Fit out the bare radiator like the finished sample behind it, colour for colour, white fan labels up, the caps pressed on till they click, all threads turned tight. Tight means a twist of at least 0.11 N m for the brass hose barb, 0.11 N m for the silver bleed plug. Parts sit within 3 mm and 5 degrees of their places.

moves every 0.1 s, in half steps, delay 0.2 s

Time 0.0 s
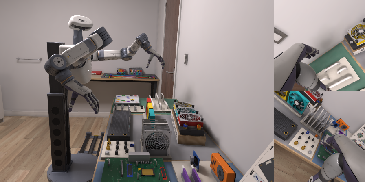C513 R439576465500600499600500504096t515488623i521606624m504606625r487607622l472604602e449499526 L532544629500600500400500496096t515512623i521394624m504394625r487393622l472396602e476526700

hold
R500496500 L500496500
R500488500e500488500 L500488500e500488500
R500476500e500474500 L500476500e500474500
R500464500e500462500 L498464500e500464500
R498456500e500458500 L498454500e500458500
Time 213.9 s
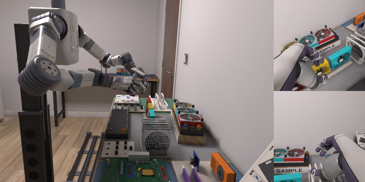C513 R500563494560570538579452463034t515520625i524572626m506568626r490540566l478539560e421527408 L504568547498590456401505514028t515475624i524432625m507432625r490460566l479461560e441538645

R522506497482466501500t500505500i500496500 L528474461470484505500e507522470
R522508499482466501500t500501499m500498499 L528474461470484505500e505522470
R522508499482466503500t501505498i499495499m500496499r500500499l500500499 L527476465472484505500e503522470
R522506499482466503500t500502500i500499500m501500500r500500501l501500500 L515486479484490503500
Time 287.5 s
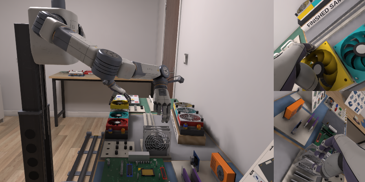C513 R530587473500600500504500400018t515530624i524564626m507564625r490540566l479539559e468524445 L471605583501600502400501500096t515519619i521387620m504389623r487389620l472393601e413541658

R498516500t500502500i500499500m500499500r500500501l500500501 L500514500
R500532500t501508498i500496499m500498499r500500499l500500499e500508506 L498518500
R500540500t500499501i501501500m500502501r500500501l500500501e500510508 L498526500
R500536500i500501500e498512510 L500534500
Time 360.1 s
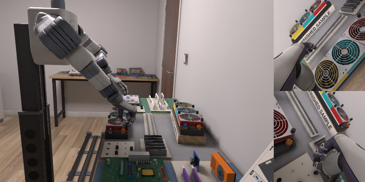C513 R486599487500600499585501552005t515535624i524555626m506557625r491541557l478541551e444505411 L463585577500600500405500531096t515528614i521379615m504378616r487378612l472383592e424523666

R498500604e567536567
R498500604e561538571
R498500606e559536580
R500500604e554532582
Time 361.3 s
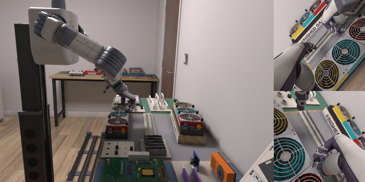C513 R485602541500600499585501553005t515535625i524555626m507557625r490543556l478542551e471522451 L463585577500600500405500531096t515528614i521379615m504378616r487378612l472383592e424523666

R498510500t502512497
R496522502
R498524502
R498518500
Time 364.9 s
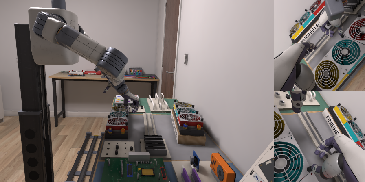C513 R490603544500600500585500553024t516528624i524567626m507567625r490540566l478539559e472522453 L463585577500600500405500531096t515528614i521379615m504378616r487378612l472383592e424523666

hold
R500500496t499497500i500502500m500503500 L500502504
R495496474500498500500t500497500 L499502528
R490492448500496500500 L498500558
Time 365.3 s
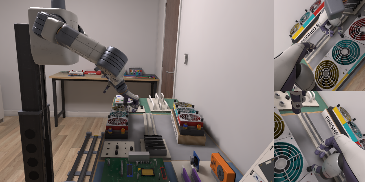C513 R490603544500600500585500553026t515526624i524568626m507567625r490540566l478539559e472522453 L463585577500600500405500531096t515528614i521379615m504378616r487378612l472383592e424522666

R485492421500494500500e475474427 L495500578
R480496401500494500500e462470412 L496500586
R479500393500494500500e450470404 L498502584
R481502391500492500500e442468406 L499502570
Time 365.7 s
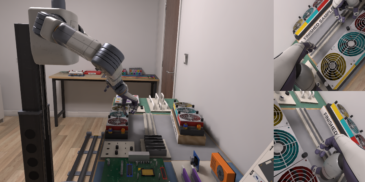C513 R487601528500600500583500556030t515524624i524569626m507570625r490540566l478539559e467518438 L462585592500600500405500531096t515528614i521379615m504378616r487378612l472383592e412510674

R481502391500492500500e438462413 L498500540
R479502391500492500500 L499500514
R479500391500492502500
R479500393500492502500
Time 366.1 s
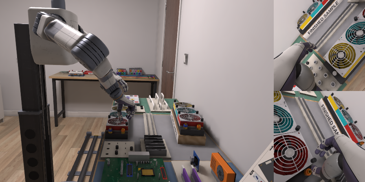C513 R482602505501600500580499561030t515524624i524569626m507570625r490540566l478539559e453510419 L462586602500600500405500531096t515528614i521379615m504378616r487378612l472383592e404502677

R479502393498492500500
R482504395498494500500
R482522403500494500500
R485542421500494500500
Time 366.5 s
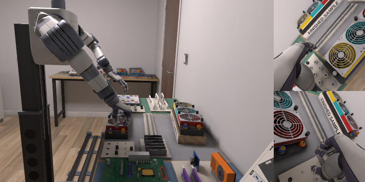C513 R478602481500600500576500565030t515524624i524569626m507570625r490540566l478539559e436502405 L462586602500600500405500531096t515528614i521379615m504378616r487378612l472383592e404502677

R492560450
R499562482
R500542500
hold
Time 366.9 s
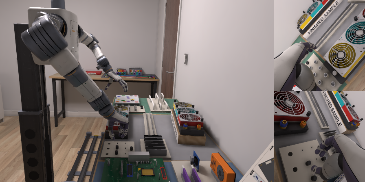C513 R476613470500600500574500567030t515524624i524569626m507570625r490540566l478539559e430506403 L462586602500600500405500531096t515528614i521379615m504378616r487378612l472383592e404502677

hold
hold
L500500500
R502502500t500506500i500493500m500495500
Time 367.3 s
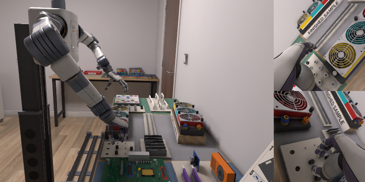C513 R476615470500600500574500567030t515524624i524569626m507570625r490540566l478539559e430507404 L462586602500600500405500531096t515528614i521379615m504378616r487378612l472383592e404502677

R502514500
R500528500t500506500i500493499m500495500
R498534500t500505500i500493499m500495500
R500530502t500504500i500494500m500495500
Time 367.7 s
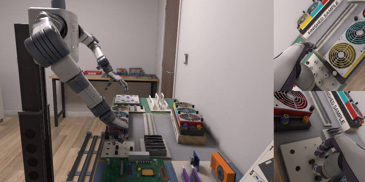C513 R476618470500600500574500567019t515530624i524562626m507565625r490540566l478539559e431510405 L462586602500600500405500531096t515528614i521379615m504378616r487378612l472383592e404502677

R500518500t500504500i500495500m500495500
Rt500505500i500495500m500495500
Rt500503500i500499500m500495500
Rt500500499m500494500
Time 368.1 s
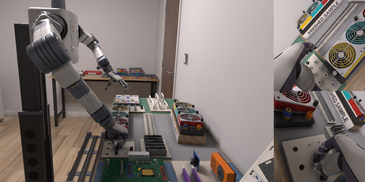C513 R476622471500600500574500567009t515534625i524557626m507558626r490540566l478539559e431513406 L462586602500600500405500531096t515528614i521379615m504378616r487378612l472383592e404502677

R500502500t500504499i499497499m500499499
Rt500509497i499494498m499498498r500500498l501501499
Rt501512497i499494498m499498498r500500497l501501497
Rm500497498r500500497
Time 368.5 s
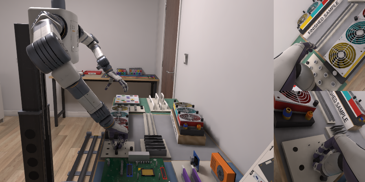C513 R476622471500600500574500567007t515534625i524556626m506557625r490540566l479539559e431513406 L462586602500600500405500531096t515528614i521379615m504378616r487378612l472383592e404502677

Rr500500497l501500497
R500496500m500496498r500500497
R500472500r500500497l500500498
R502446502
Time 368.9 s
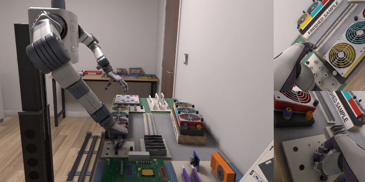C513 R476622471500600500574500567006t515535624i524556626m507557625r490540562l479540555e431513406 L462586602500600500405500531096t515528614i521379615m504378616r487378612l472383592e404502677

R501426518r500501497l500500498
R500424540
R499446570i499494498r500501497l500501498
R498474592e555512528
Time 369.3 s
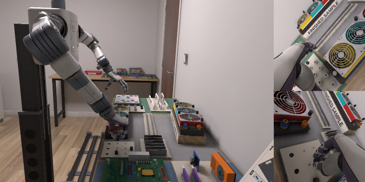C513 R476608474501600500574499567006t515535624i524556626m506557625r490541559l479540553e431504403 L462586602500600500405500531096t515528614i521379615m504378616r487378612l472383592e404502677

R498490604
R500494604i498494498r500501499l500501499
R498494606
R496492606
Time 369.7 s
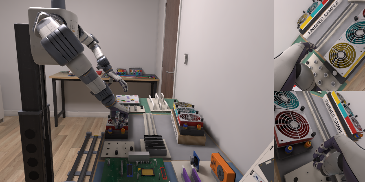C513 R476604495500600500574500567005t515535624i525555626m506557625r490542557l478541552e443509411 L462586602500600500405500531096t515528614i521379615m504378616r487378612l472383592e404502677

R494492604e565538569
R490492603e561536573
R488492603e553538578
R484494603e548540582
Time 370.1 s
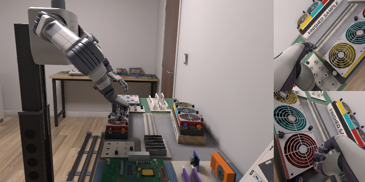C513 R474602518500600500574500567005t515535624i524556626m506557625r490542556l478541551e457518426 L462586602500600500405500531096t515528614i521379615m504378616r487378612l472383592e404502677

R478494601e542540586
R472492601e536540591
R468492597e528538591
R462494598e520538593
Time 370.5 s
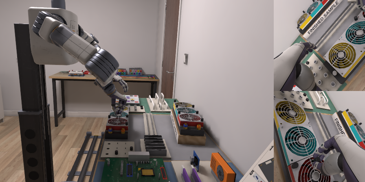C513 R470601540500600500574500567005t515535624i524556626m506557625r490542556l478541551e466527445 L462586602500600500405500531096t515528614i521379615m504378616r487378612l472383592e404502677

R460494598e512538598
R462494594e506534596
R467504573e499528578
R476512549e494522552
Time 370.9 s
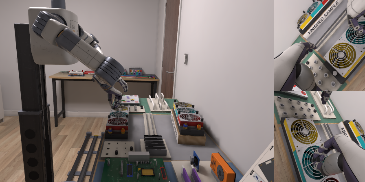C513 R462600560500600500574500567005t515535624i524556626m506557625r490542556l478541551e469534465 L462586602500600500405500531096t515528614i521379615m504378616r487378612l472383592e404502677

R489510524e495514524
Re498504506
hold
hold
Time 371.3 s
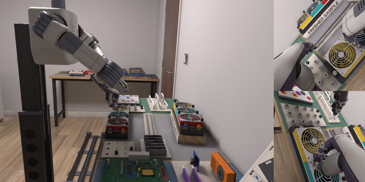C513 R458601567500600500574500567005t515535624i524556626m506557625r490542556l478541551e468538473 L462586602500600500405500531096t515528614i521379615m504378616r487378612l472383592e404502677

R500502500
hold
R498506500
R496518500
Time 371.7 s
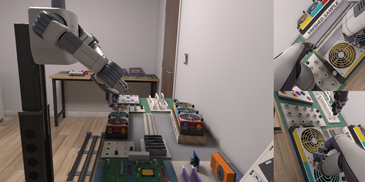C513 R458601567500600500574500567005t515535624i524556626m506557625r490542556l478541551e468538473 L462586602500600500405500531096t515528614i521379615m504378616r487378612l472383592e404502677

R496524500
R496520500
R498516500
R500516500
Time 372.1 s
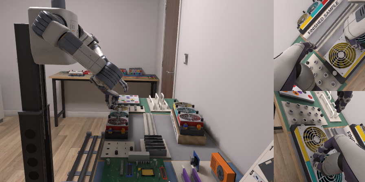C513 R458605567500600500574500567005t515535624i524556626m506557625r490542556l478541551e467540473 L462586602500600500405500531096t515528614i521379615m504378616r487378612l472383592e404502677

R500512500
Rt503509497m500497499r499501499
R500500500
hold
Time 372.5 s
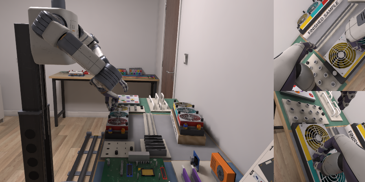C513 R458608567500600500574500567005t515535624i524555626m506557625r490542556l478541551e466541473 L462586602500600500405500531096t515528614i521379615m504378616r487378612l472383592e404502677

hold
Rt501504499i499497499m500498499
R498498500t499500500i500499500m499500500
Rt500498500i500502500m500502500
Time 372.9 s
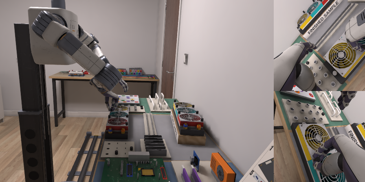C513 R458608567500600500574500567006t515535624i524556626m507557625r489543556l478542551e466541473 L462586602500600500405500531096t515528614i521379615m504378616r487378612l472383592e404502677

R500496500t500496500i500504500m500504500
R502486502t501491500i500513500m501509500r500499502l500500501e508492502
R504478504t500493500i500510500m500509500r501497503l501497503e512486503
R512478509t500496500m500505500r500498506l501498505e512486507
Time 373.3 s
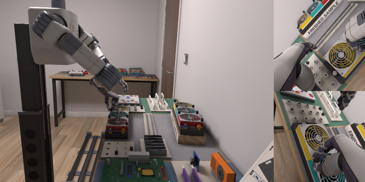C513 R458606567500600500574500567016t515530624i524562626m507562625r489542556l478542551e466540473 L462586602500600500405500531096t515528614i521379615m504378616r487378612l472383592e404502677

R521486515500500502500i499500499r500499504l501499503e510488510
R519496515l500500502e506492510
R514502511r500500502l500500502
R508506506t500501500
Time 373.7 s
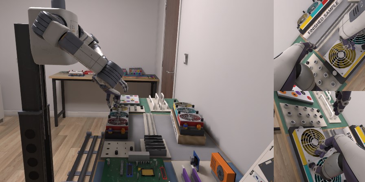C513 R461603570500600500574500567026t515526624i523567625m507567625r490540561l478539556e468538475 L462586602500600500405500531096t515528614i521379615m504378616r487378612l472383592e404502677

R502510502r500500502l501500502
R498516500r500500502l501500502
R500520500r500500502
R502528498t501500500r500500502l500500501
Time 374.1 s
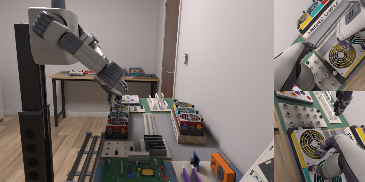C513 R462604571500600500574500567025t514527624i523566625m507567625r490540564l479539558e468538475 L462586602500600500405500531096t515528614i521379615m504378616r487378612l472383592e404502677

R502534496l500500501
R504534496
R504532496500502498500t503500501
R504520496t504500501
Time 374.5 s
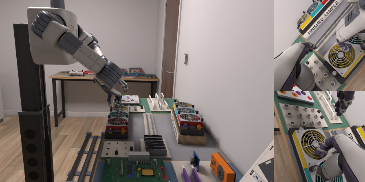C513 R461605571499600500574501567025t512527623i523566625m507567625r490540566l478539560e468538476 L462585602500600500405500531096t515528614i521379615m504378616r487378612l472383592e404502677

R504508494t505500502
R504496496e504494496
R502486498
R498486500
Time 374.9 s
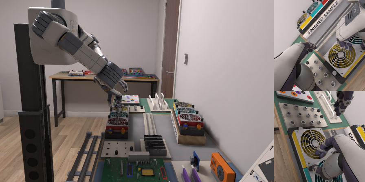C513 R462605570499600499574501567025t516527625i523566625m507567625r490540566l478539560e468538475 L462586602500600500405500531096t515528614i521379615m504378616r487378612l472383592e404502677

Rt499500499
Rt498500499
hold
hold
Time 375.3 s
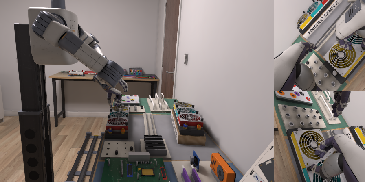C513 R462603570500600500574500567025t516527624i523566625m507567625r490540566l478539560e469537475 L462585602500600500405500531096t515528614i521379615m504378616r487378612l472383592e404502677

hold
R510500458t500497500i500503500m500503500
R520500415e502478414
R525500393e498468394
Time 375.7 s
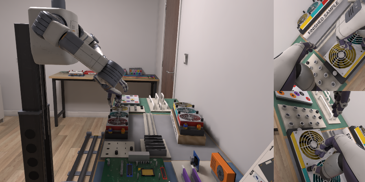C513 R463603567500600500574500567027t515526624i523567625m507568625r490540566l478539560e469537472 L462586602500600500405500531096t515528614i521379615m504378616r487378612l472383592e404502677

R526498395e490466396
R524500397e484464399
R524500399e478460401
R526500397e470456403
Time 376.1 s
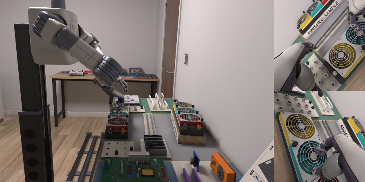C513 R468603545500600501575500567031t515524624i523569625m507570625r490540566l478539560e467530450 L462586602500600500405500531096t515528614i521379615m504378616r487378612l472383592e404502677

R526498397e464454407
R524500397e458454414
R524500397e455452420
R524500399
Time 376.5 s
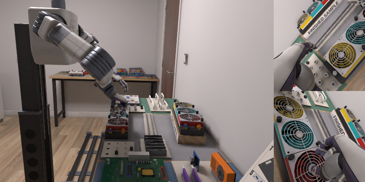C513 R474602523500600500575500567031t515524624i523569625m507570625r490540566l478539560e459520430 L462586602500600500405500531096t515528614i521379615m504378616r487378612l472383592e404502677

R524500399
R526500399
R526500399
R524500395e454448456
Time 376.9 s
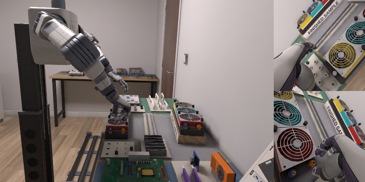C513 R479602501500600501575500567031t515524624i523569625m507570625r490540566l478539560e448510414 L462586602500600500405500531096t515528614i521379615m504378616r487378612l472383592e404502677

R524498397e458450464
R526498397
R524504401
R522524411
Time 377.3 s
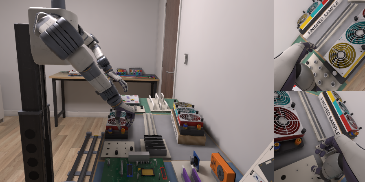C513 R484602479500600501575500567031t515524624i523569625m507570625r490540566l478539560e438500406 L462586602500600500405500531096t515528614i521379615m504378616r487378612l472383592e404502677

R517544427
R510558458
R503560486
R500538500
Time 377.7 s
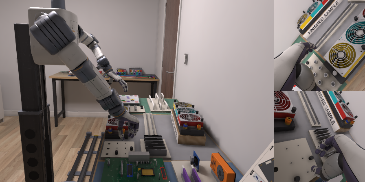C513 R488610463500600501575500567031t515524624i523569625m507570625r490540566l478539560e435501405 L462586602500600500405500531096t515528614i521379615m504378616r487378612l472383592e404502677

hold
R500500502
hold
hold
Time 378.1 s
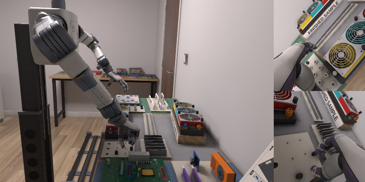C513 R488615463500600500575500567031t515524624i523569625m507570625r490540566l478539560e435505406 L462586602500600500405500531096t515528614i521379615m504378616r487378612l472383592e404502677

R514492511
R525486523
R525496527
R521508521
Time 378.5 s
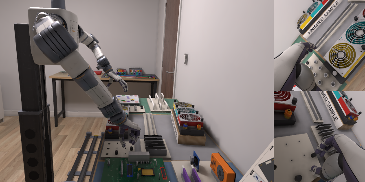C513 R491614466500600501575500567031t515524624i523569625m507570625r490540566l478539560e438504407 L462586602500600500405500531096t515528614i521379615m504378616r487378612l472383592e404502677

R510508512
hold
hold
hold
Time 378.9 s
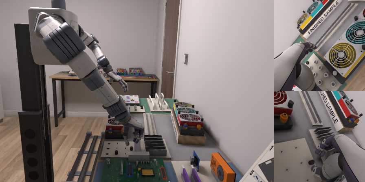C513 R493615468500600500575500567031t515524624i523569625m507570625r490540566l478539560e441506409 L462586602500600500405500531096t515528614i521379615m504378616r487378612l472383592e404502677

R500514500t500506500i500496500m500495500
R500530500
R500536500498498500500i500496500m500495500
R500530498t500504500i500496500m500495500
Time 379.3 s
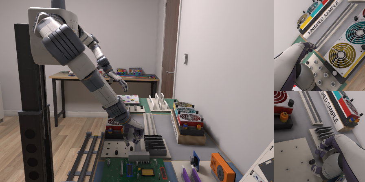C513 R493618469500600500575500567024t515528624i523566625m507566625r490540566l478539560e441508409 L462586602500600500405500531096t515528614i521379615m504378616r487378612l472383592e404502677

R500520500t500504500i500496500m500495500
Ri500496500m500495500
Rt499504500i500496500m500495500
Rt499504500i500496500m500495500
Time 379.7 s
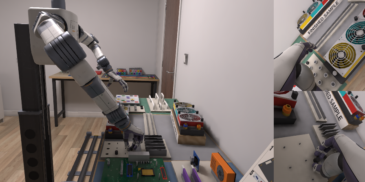C513 R493622468500600500574500567014t516532624i523562625m507560625r490540566l478539560e441512411 L462586602500600500405500531096t515528614i521379615m504378616r487378612l472383592e404502677

Rt500504500i500496500m500494500
Rt500499500i500496500m500499500
Ri500495500
Rt500503499i500498500m500498499
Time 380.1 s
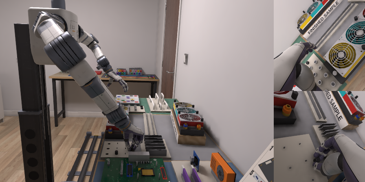C513 R493622468500600500574500567008t515533625i524557625m507557626r490540566l478539560e441512410 L462586602500600500405500531096t515528614i521379615m504378616r487378612l472383592e404502677

Rt501509498i500500499m499495498
R500494498t501512497i499499499m499494498r500500497l501500497
R500466500i499497499
R500434502r500500497
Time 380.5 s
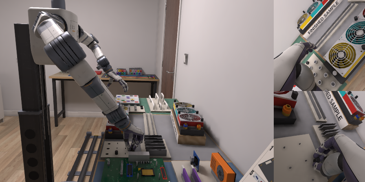C513 R493622468500600500574500567006t515535624i524557625m506556626r490540565l479539559e441511410 L462586602500600500405500531096t515528614i521379615m504378616r487378612l472383592e404502677

R500410508i499495498r500500497l501500497
R499404518i499495498m500494497
R496428552t500510497i499494498r500500497l500500498
R492464588t500512496m500493497r500501497l500500498
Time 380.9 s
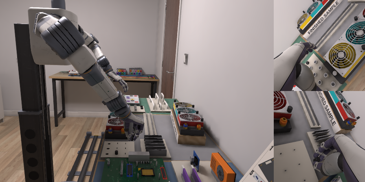C513 R493604470500600500574500567006t515535624i523557625m506555626r490540561l479539555e441498407 L462586602500600500405500531096t515528614i521379615m504378616r487378612l472383592e404502677

R491488608m500494497l500501498
R493496612r500501498l500501498
R493500614r500501498
R491500612
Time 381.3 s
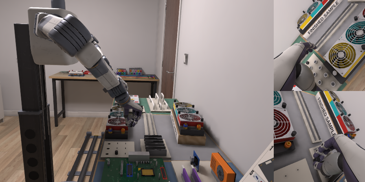C513 R491599491500600499574501567005t515536624i524557625m507556626r490541558l479540553e448502413 L462586602500600500405500531096t515528614i521379615m504378616r487378612l472383592e404502677

R491500610r500501499l500501499e557540564
R491498610e559534572
R491500612502500500500e555538580
R493500612m499493497r499501499l500501499e550538584
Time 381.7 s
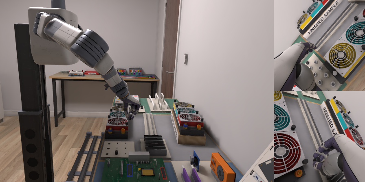C513 R489599515500600499574501567005t515536624i524557625m507556626r490542557l478541551e460511426 L462586602500600500405500531096t515528614i521379615m504378616r487378612l472383592e404502677

R493500612e546536590
R491498610e542530594
R489498613e536530599
R491500612e528528601
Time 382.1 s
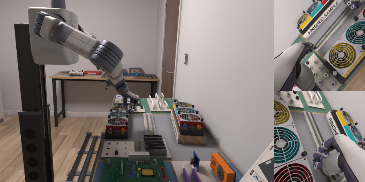C513 R487599539499600500574500567005t515536624i524556625m506556626r490543556l478542551e471518445 L462586602500600500405500531096t515528614i521379615m504378616r487378612l472383592e404502677

R491500612e522526603
R492500606e514522601
R492510586e506522584
R495516560e499520560
